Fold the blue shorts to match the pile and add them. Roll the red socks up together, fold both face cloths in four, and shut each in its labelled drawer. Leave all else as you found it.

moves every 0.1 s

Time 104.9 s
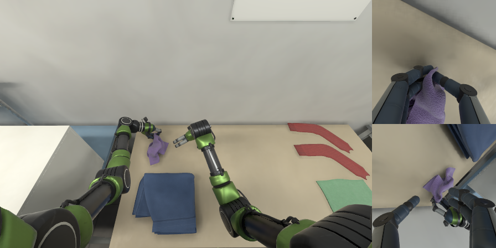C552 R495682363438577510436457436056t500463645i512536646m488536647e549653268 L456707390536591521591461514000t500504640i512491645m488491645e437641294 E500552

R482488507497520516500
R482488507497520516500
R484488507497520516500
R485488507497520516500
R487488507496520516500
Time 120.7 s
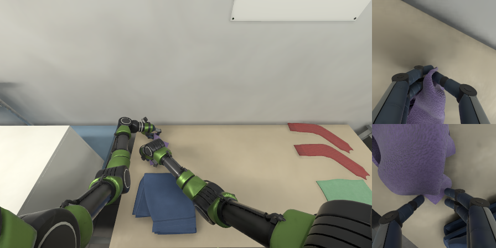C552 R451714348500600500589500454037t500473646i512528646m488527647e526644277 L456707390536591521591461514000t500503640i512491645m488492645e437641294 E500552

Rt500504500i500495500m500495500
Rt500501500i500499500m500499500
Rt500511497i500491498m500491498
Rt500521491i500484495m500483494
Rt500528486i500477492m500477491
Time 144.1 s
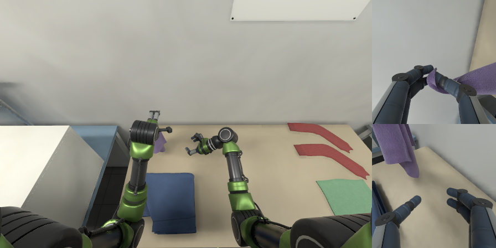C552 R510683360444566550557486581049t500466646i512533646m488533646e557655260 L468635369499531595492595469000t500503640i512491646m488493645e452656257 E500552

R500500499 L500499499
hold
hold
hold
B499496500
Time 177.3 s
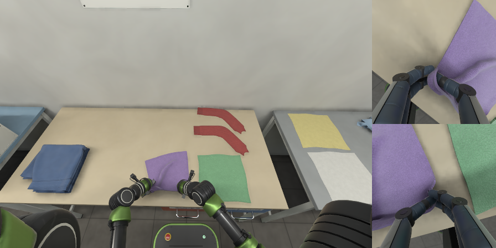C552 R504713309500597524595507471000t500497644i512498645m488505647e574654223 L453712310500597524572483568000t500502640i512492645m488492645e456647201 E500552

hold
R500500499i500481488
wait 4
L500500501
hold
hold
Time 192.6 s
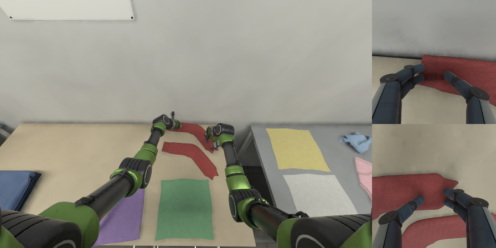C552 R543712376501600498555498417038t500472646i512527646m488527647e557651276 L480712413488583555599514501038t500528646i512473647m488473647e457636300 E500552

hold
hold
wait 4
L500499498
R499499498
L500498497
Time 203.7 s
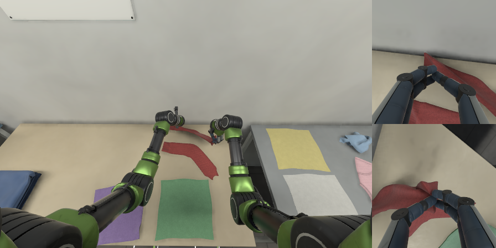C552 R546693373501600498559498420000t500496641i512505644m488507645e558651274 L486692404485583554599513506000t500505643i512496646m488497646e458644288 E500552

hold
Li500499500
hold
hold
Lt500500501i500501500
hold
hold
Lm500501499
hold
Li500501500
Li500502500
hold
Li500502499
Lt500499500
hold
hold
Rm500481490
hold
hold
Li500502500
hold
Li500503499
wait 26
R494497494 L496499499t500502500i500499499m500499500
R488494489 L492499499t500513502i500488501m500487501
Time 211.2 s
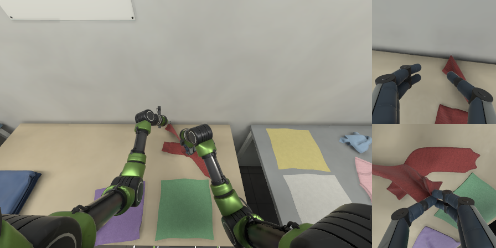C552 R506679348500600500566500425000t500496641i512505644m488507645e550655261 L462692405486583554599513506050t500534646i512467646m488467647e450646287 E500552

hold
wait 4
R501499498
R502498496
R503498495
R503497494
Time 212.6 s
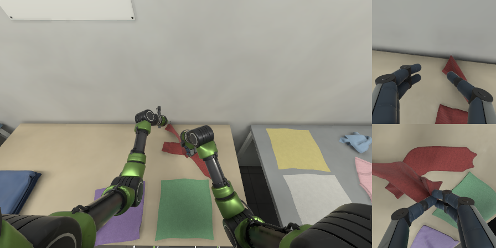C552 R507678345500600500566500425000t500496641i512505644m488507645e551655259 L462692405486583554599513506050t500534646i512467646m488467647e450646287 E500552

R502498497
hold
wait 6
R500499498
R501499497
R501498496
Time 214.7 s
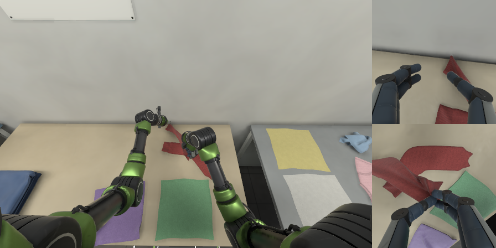C552 R508677342500600500566500425000t500496641i512505644m488507645e552656256 L462692405486583554599513506050t500534646i512467646m488467647e450646287 E500552

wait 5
R501499498
R502498496
R503497495
R503497494
R503497493
R503497493
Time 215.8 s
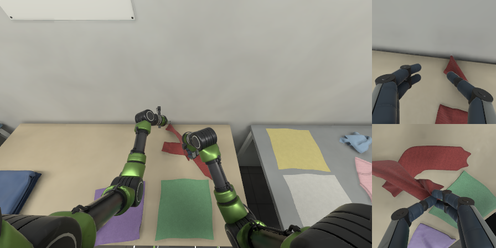C552 R509676341500600500566500425000t500496641i512505644m488507645e553656255 L462692405486583554599513506050t500534646i512467646m488467647e450646287 E500552

R502497495
hold
hold
hold
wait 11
L509504502498497495500t500506500i500494500m500494500
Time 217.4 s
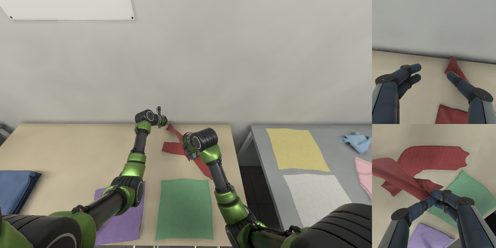C552 R509676340500600500566500425000t500496641i512505644m488507645e553656255 L462692405486583554599513506050t500534646i512467646m488467647e450646287 E500552

L517510505496494491500t500508500i500492500m500492500
L524514508494492487500
Rt500519489 L527516509493491486500
L527516509493491485500
L526516509493491485500
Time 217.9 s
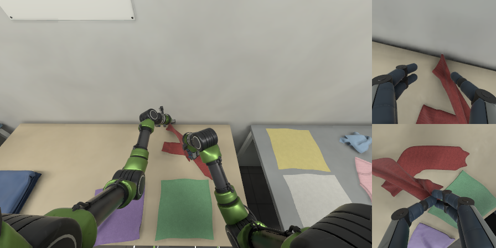C552 R509676340500600500566500425000t500496641i512505644m488507645e553656255 L470698408494588546599499516065t500542646i512459646m488459647e451642293 E500552

L519515507495494489500
L511515505
L505514504
L502514503
L501514503
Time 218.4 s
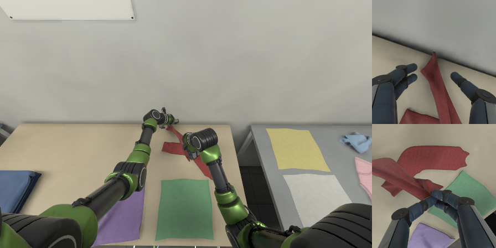C552 R509676340500600500566500425000t500497641i512505644m488507645e553656255 L475704410500591542597490521065t500542646i512459646m488459647e452638298 E500552

L501514503
L501514504
L502514504
L502514503
L501513503
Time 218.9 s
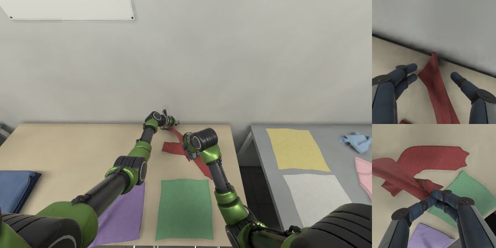C552 R509676340500600500566500425000t500497641i512505644m488507645e553656255 L476711412500591542597490521065t500542646i512459646m488459647e453635303 E500552

hold
L500504500
hold
Ri500484492 Lm500499500
hold
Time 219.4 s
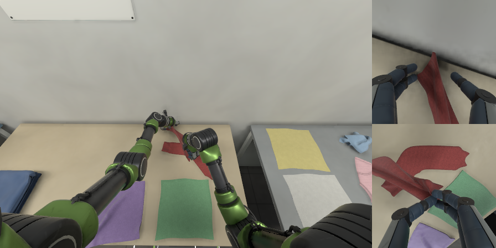C552 R509676340500600500566500425000t500497641i512504644m488507645e553656255 L476713414500591542597491521065t500542646i512459646m488460646e453633306 E500552

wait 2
Rm500481490
Lt500498500i500503500m500502501
Lt500495500i500505500m500505501
Li500505500
Lt500495500i500505500m500505500
Lt500495500i500505500m500505500
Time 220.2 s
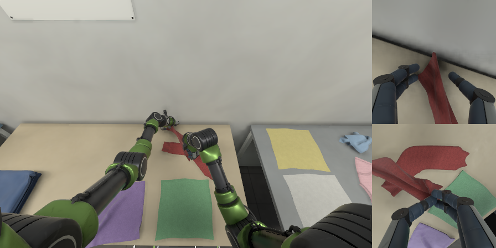C552 R509675340500600500566500425000t500497641i512504644m488506645e553656255 L476713414499591542597491521057t500537646i512464647m488461646e453633306 E500552

Lt500495500i500505500m500505500
Lt500495500i500505500m500500501
Lt500495500i500505500m500499500
Lt500495500i500505500
Lt500495500i500505500
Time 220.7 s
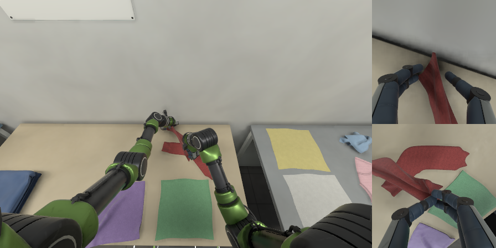C552 R509675340500600500566500425000t500497641i512504644m488506645e553656255 L476713414500591542597491521046t500529646i512471647m488462646e453632306 E500552

Lt500495500i500505500
Lt500495500i500505500m500500501
Lt500495500i500505500
Lt500495500i500505500
Lt500495500i500505500
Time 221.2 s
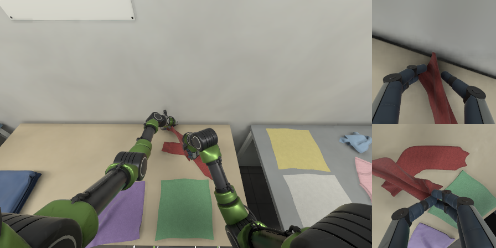C552 R509675340500600500566500425000t500497641i512504644m488506645e553656255 L476713414500591542597491521034t500522646i512479647m488462646e453633306 E500552

Lt500495500i500505500
Lt500495500i500505500
Lt500495500i500505500
Lt500495500i500505500
Lt500495500i500505500
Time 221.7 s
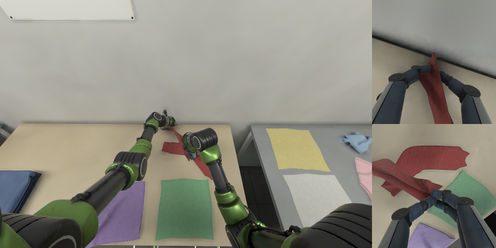C552 R509675340500600500566500425000t500497641i512504644m488506645e553656255 L476713414500591542597491521023t500514646i512486647m488462646e453633306 E500552

Lt500495500i500505500
Lt500495500i500505500
Lt500494500i500505500
Lt500494500i500506500
Lt500494499i500506499
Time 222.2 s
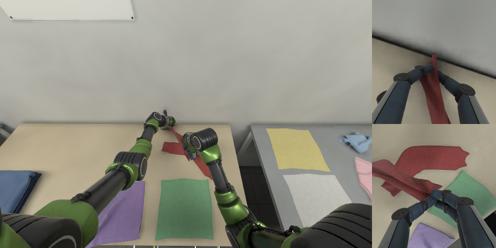C552 R509675340500600500566500425000t500497641i512504644m488506645e553656255 L476713414500591542597491521015t500508646i512491648m488462646e453633306 E500552

Lt500493499i500508499
Lt500494497i500506497m500503500
Lt500483491i500515493m500513499
Lt500473483i500524487m500522496
Lt500470480i500528485m500524495
hold
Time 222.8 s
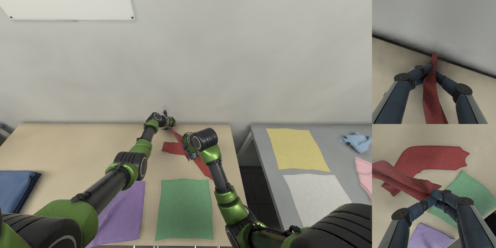C552 R509676340500600500566500425000t500497641i512504644m488506645e553656255 L476713413500591542597490521000t500502644i512490648m488481643e453633305 E500552

Lt500473482i500530485
Lt500473482i500532484m500505499
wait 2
Li500533483m500505498
hold
Li500533484
Lt500479487i500528487m500499500
Lt500485492i500524491m500495502
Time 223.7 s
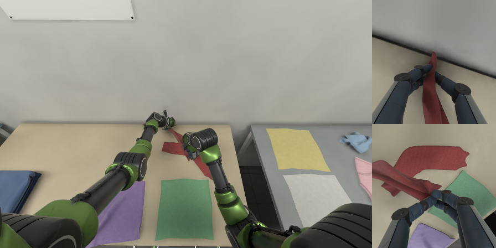C552 R509676340500600500566500425000t500497641i512504644m488506645e553656254 L476713413500591542597490521000t500500644i512489649m488485642e453633305 E500552

Lt500487494i500522492m500493502
hold
Lm500498501
Lt500486492
hold
hold
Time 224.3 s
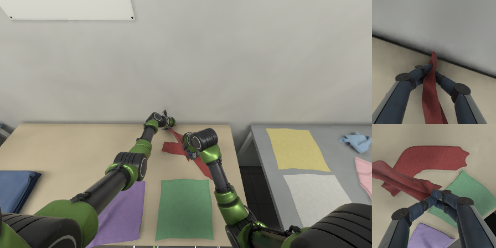C552 R509676340500600500566500425000t500497641i512504644m488506645e553656255 L476713413500591542597490521000t500501645i512489650m488479645e453633305 E500552

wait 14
Rm500481490
hold
hold
hold
hold
hold
hold
hold
hold
hold
L500498498
L500497498
L500496498
hold
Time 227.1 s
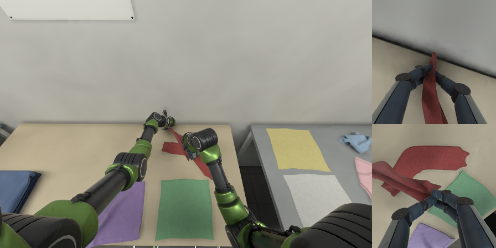C552 R509676340500600500566500425000t500497641i512504644m488506645e553656254 L476713413500591542597490521000t500501645i512489650m488479645e453633305 E500552

L501496498
L501496498
L501495498
hold
hold
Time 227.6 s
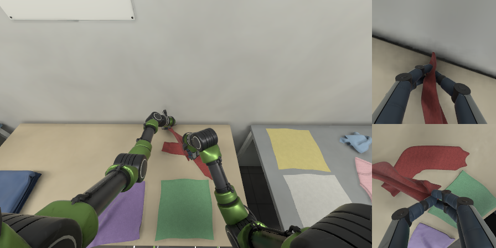C552 R509676340500600500566500425000t500497641i512504644m488506645e553656254 L476712413500591542597490521000t500501645i512489650m488479645e453634304 E500552

Lt500483490i500525489m500503499
Lt500481488i500527487m500505498
Lt500478486i500529486m500507498
Lt500476483i500531484m500508497
Lt500474481i500533482m500508497
L500498497t500473480i500534481m500508497
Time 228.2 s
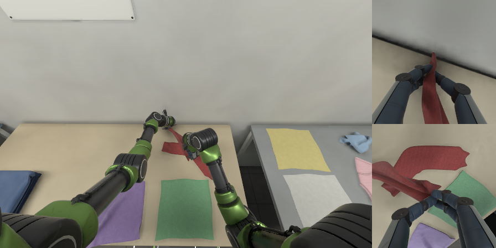C552 R509676340500600500566500425000t500497641i512504644m488506645e553656254 L476712413500591542597490521000t500500644i512489650m488485643e453634304 E500552

Lt500473481
hold
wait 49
L501497496
hold
L501497495
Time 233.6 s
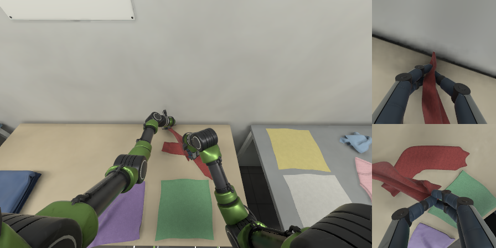C552 R509676340500600500566500425000t500497641i512504644m488506645e553656254 L476712412500591542597490521000t500500644i512489650m488485643e453634303 E500552

L501498495500500499500
L501498494
L501498494
L501498493
L501498493
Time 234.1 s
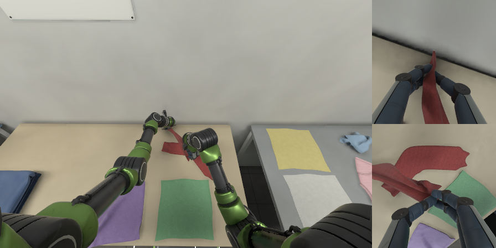C552 R509676340500600500566500425000t500497641i512504644m488506645e553656254 L475711412500590543597489522000t500500644i512489650m488485643e453636301 E500552

L502498493
L502497493
L502497493
L502497492
L502498492
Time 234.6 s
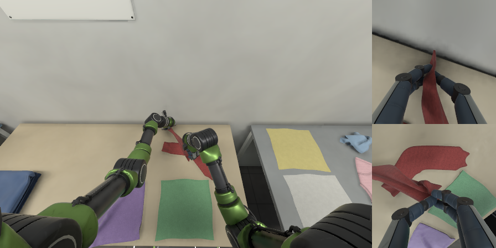C552 R509676339500600500566500425000t500497641i512504644m488506645e553656254 L475711411500590543597489522000t500500644i512489650m488485643e452637300 E500552

hold
hold
L502498494
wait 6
L502498494
L502498493
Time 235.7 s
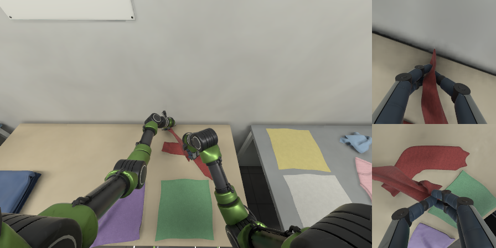C552 R509676339500600500566500425000t500497641i512504644m488506645e553656254 L475711410500590543597489521000t500500644i512489650m488485643e452637299 E500552

L502498492
L502498492
L502498492
L502497492
L502497492
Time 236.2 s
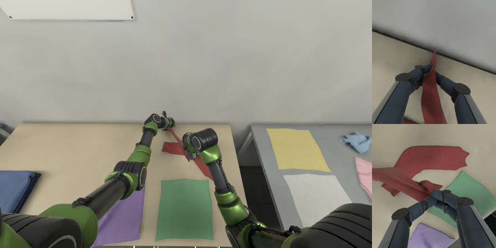C552 R509676339500600500566500425000t500497641i512504644m488506645e553656254 L475711409500590543597489522000t500500644i512489650m488485643e452638298 E500552

L502498491
L502498491
L502498491
L502498491
L502498491
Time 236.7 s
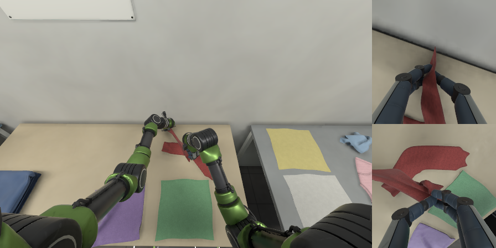C552 R509676339500600500566500425000t500497641i512504644m488506645e553656254 L475711408500590543597489522000t500500644i512489650m488485643e452639296 E500552

L502498491
L502498491i500535481
hold
hold
L503498492
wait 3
